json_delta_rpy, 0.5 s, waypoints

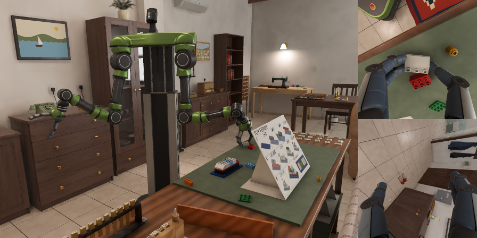R 467 -592 1016, 61 -60 -52, 36 -38 85, 126, tips 0 -75 146, 12 74 147, -12 74 147. L 127 606 838, 0 0 -100, -50 86 0, 41, tips 0 29 144, 12 -29 147, -12 -29 147. Base. Camera 1803 413 1350, -97 -14 -20, -14 99 -3

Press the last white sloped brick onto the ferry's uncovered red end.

{"right": {"position": {"x": 0.0, "y": 0.4, "z": -0.7}, "index": {"index_x": 0.0, "index_y": -0.1, "index_z": 0.0}, "middle": {"middle_x": 0.0, "middle_y": -0.1, "middle_z": 0.0}}, "left": {"position": {"x": 93.3, "y": -17.4, "z": 50.0}, "rotation": {"roll": -2.7, "pitch": -0.5, "yaw": -18.0}, "grip": 0.22, "thumb": {"thumb_x": 0.0, "thumb_y": -25.4, "thumb_z": -9.3}, "index": {"index_x": 0.0, "index_y": 22.2, "index_z": -7.0}, "middle": {"middle_x": 0.0, "middle_y": 22.2, "middle_z": -6.9}}, "base": {"forward": 0.0, "left": -0.4, "turn_left": 0.0}}
